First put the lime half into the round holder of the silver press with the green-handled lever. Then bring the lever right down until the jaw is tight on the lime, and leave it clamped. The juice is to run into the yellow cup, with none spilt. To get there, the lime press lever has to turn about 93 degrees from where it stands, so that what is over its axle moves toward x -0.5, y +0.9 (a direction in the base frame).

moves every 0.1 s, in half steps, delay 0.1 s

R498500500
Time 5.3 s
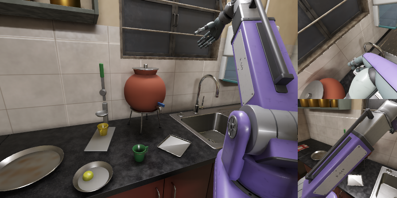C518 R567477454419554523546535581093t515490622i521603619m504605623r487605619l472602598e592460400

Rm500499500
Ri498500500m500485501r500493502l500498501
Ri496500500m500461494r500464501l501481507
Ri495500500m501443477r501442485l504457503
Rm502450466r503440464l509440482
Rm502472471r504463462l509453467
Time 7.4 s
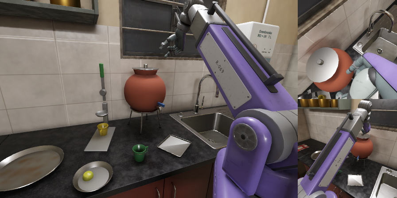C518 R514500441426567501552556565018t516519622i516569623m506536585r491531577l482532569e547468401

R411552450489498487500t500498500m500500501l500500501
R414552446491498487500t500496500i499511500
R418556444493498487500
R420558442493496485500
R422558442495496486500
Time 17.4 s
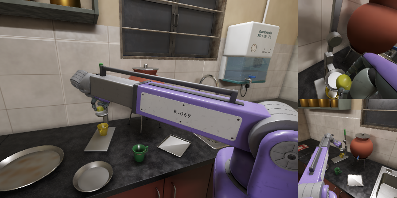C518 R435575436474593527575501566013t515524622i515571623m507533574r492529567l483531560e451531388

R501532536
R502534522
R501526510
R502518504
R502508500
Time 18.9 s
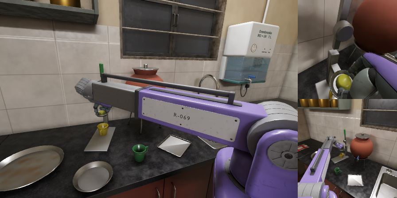C518 R435582441474592528575501566016t515522622i515573623m507533574r492529568l483531559e451537393

R504438500502496498500t500497500m500501503r500500502l500500502
R506414502504492494500r499501504l500501506
R510398503507488490500i500501500m500501503r499502505l500500505
R512392505507486488500m500501503r499502505
R514390507509484489500m500501503r500501503l500500502
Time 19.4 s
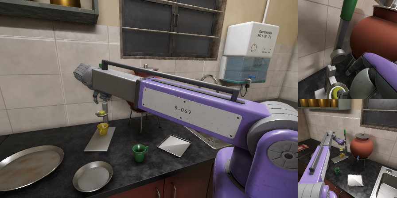C518 R436560442477593529569494572020t515519622i515575623m507534578r491531573l483531564e452520392

R514390507509484489500m500501503r500501503l500501503
R516390507509484489500m500501503
R513390511509484489500m500501503r500500502l500501502
R509392517509484489500m500501503l500501502
R502392524507484488500m499501503r500500501l500501504
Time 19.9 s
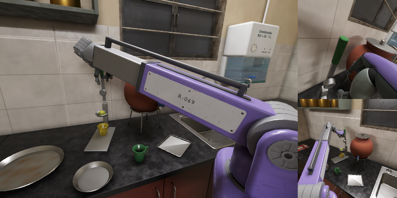C518 R439532444482593533557482580021t515519622i515575623m507535582r491531577l482532568e456498391

R494404534507486490500m499501503
R485418541507488492500l500500502
R481442539m500501502
R484466531502498498500
R491484515
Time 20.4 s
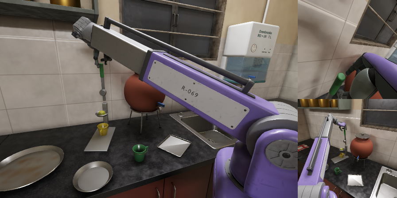C518 R435514453485593535549476584022t515519622i516575623m506536586r491532578l482532570e452484398

Rm500500501
R502498500
hold
hold
R492506501
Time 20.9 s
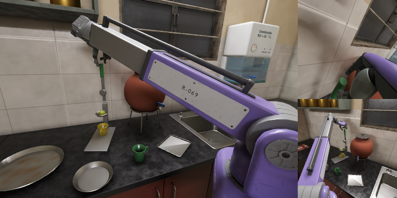C518 R434513454485592535549476584022t515519622i516575623m506536587r491532578l482532570e451483399

R480514501
R476516492
R483512481
R493508455500506502500
R499510432500512504500
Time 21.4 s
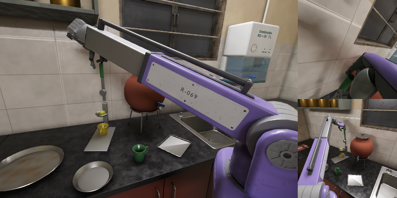C518 R430517450485592536550476583022t515519622i516576623m506536587r491532578l482532570e447486395

R500518412499520508500i499500500
R499530402497528510500
R499540404497532510500
R499548406497532510500i500499500
R500558412495532510500
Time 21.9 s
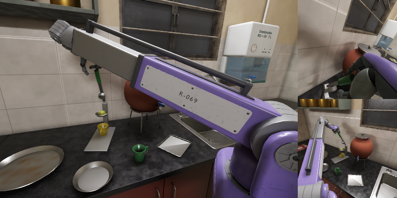C518 R429527423486591539572482567022t515519622i515576623m506536587r491532578l482532570e442493375

R504568420495530510500
R511578433495530508500
R518588443497528508500
R523594459497526508500
R522600473495526508500
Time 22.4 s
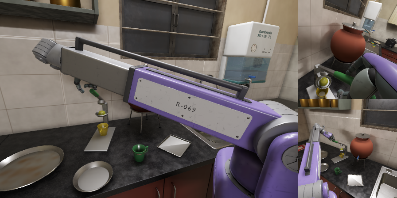C518 R432547409489591540586489549022t515519622i515576623m506536587r491532578l482532570e439511364

R517600491495526508500
R510598503497524508500
R505586508497522508500
R503568508498516506500
R502548506498510504500
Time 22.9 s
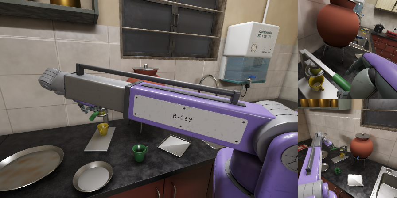C518 R435571409491591540595496531022t515519622i515576623m506536587r491532578l482532570e437529368

R502532502
R504520500498500500500
R504512502
R504506502
hold
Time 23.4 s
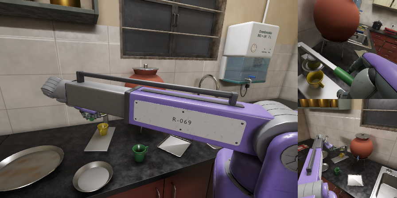C518 R435576409491591540596496529022t515519622i515576623m506536586r492532577l482532570e437534369

hold
Rr500500501
Rm500500502
Rr499500501
hold
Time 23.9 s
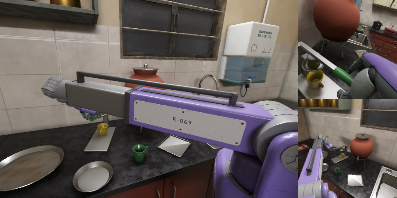C518 R435576409491592539596496529022t515519622i515575623m506536586r491531577l482532570e437534369

R502502502m500501502
R502504502r500500501
hold
hold
R500504502m500501503r500500502
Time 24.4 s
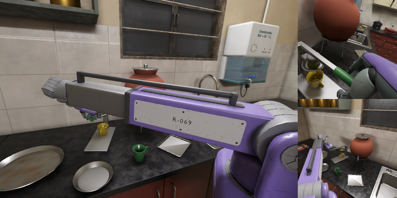C518 R435577409491592539596496529022t515519622i515575623m507536586r491531577l481532570e437534369

hold
R502506502
hold
Rm499502503
R500506502
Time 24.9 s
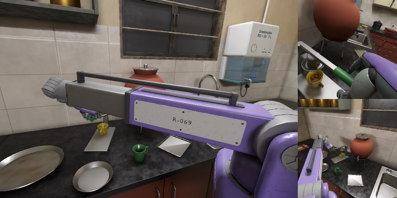C518 R435577409491592539596497529022t515519622i515575623m507536586r491531578l481532570e437534369

hold
R500508502
Rm500502504
hold
R502508502
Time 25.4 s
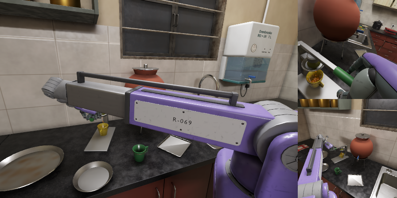C518 R435577409491592539596497529022t515519622i515575623m506536586r491531577l481532570e437534369

Rr500501503
Rm499502505
R500508502
hold
hold
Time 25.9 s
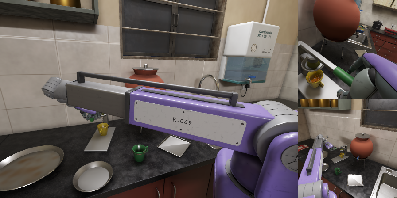C518 R435577409491592539596497529022t515519622i515575623m506536586r492531578l482532570e437534369

Rr499501503
Rm500502506
hold
hold
hold
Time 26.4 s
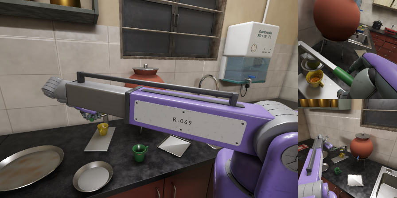C518 R435577409491592539596497529022t515519622i515575623m506536586r491531578l481532570e437534369

hold
Rr500501503
hold
hold
R500484502m500502506
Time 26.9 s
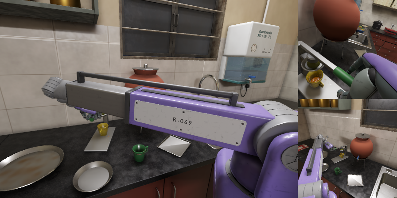C518 R435577409491592539596497529022t515519622i515575623m506536586r491531578l481532570e437534369

R500456498
R503426486m500500502r501500500
R504414472m500499498r500499498
R505420460m500498497
R505442460502498502500
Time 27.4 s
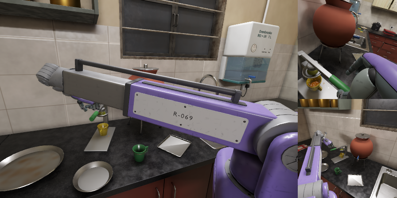C518 R435560404491591539596497529022t515519622i515575623m506537590r491531579l482532571e438520365

R504468474m500499498r500500499
hold
Rr500500499
Rm500500499
hold
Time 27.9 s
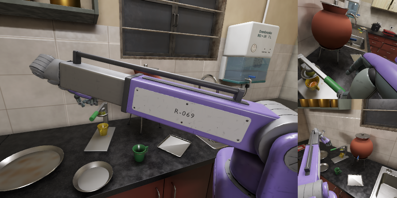C518 R435556401490591540595497530022t515519622i515575623m506536588r491532579l482532570e439517361

Rm500500499
hold
hold
hold
hold
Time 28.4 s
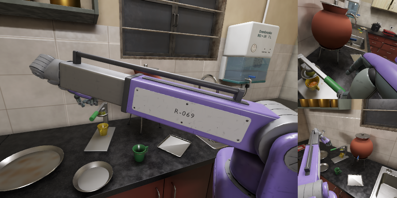C518 R435556401490591540595497530022t515519622i515575623m506536587r491532579l482532570e438517361

hold
hold
hold
hold
hold
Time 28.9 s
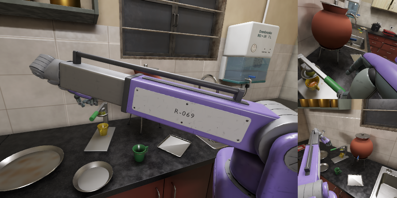C518 R435556401490591540595497530022t515519622i515575623m506536587r491532579l482532570e438517361

hold
hold
hold
hold
hold
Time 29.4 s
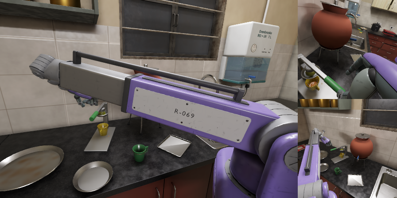C518 R435556401490591540595497530022t515519622i515575623m506536587r491532579l482532570e438517361

hold
hold
hold
hold
hold
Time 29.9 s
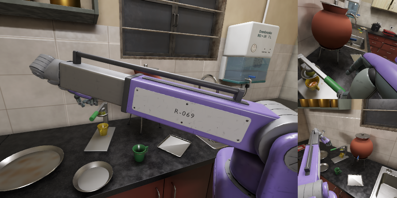C518 R435556401490591540595497530022t515519622i515575623m506536587r491532579l482532570e438517361

hold
hold
hold
hold
hold
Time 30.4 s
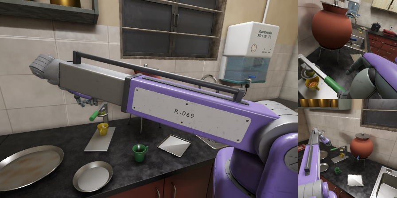C518 R435556401490591540595497530022t515519622i515575623m506536587r491532579l482532570e438517361

hold
hold
hold
hold
hold
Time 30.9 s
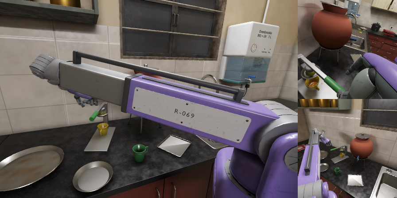C518 R435556401490591540595497530022t515519622i515575623m506536587r491532579l482532570e438517361

done
